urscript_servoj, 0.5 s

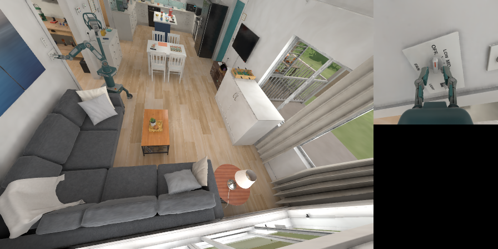R joints 127 18 104 54 -47 -118, -454 -441 1180, -95 -30 -1, -8 25 97, 29. Base. Camera 1793 -2122 2464, 3 62 -78, 97 18 18
servoj([2.2092, 0.3212, 1.8126, 0.9405, -0.8135, -2.0607])
rq_move(151)
set_base([0.000, 0.000, 0.0000])

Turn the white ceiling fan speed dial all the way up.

servoj([2.2253, 0.3469, 1.7752, 0.9316, -0.7953, -2.0608])
